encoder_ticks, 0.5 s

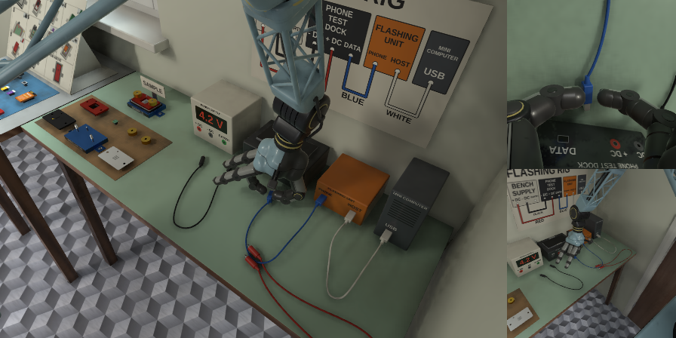R joints 27 56 23 100 -19 34 -112, 703 -73 19, -7 16 -98, -43 89 17, 13, tips 0 -19 158, 30 124 157, 0 17 160, -30 125 157. Torso joints 581. Camera 248 -457 676, 52 50 -69, 71 -70 3
2352,2687,2306,3183,1827,2437,777,13,0,-19,158,30,124,157,0,17,160,-30,125,157,581

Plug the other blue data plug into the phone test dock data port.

2345,2679,2306,3197,1828,2429,787,13,0,-20,158,30,125,157,0,17,159,-30,125,157,581
